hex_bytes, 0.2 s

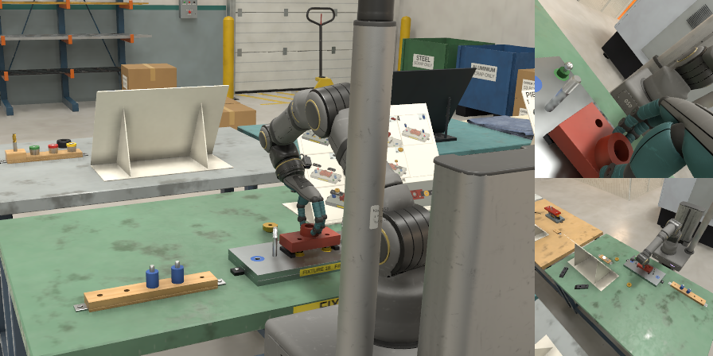R 103 502 1367, 4 99 -10, 55 -11 -83, 31, tips 11 17 104, 21 60 105, 5 61 106. Base. Camera 578, 1 28 96, 100 -2 0

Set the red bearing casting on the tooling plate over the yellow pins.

800800800800800800CDC8008008008008008008097FA7F1800800800
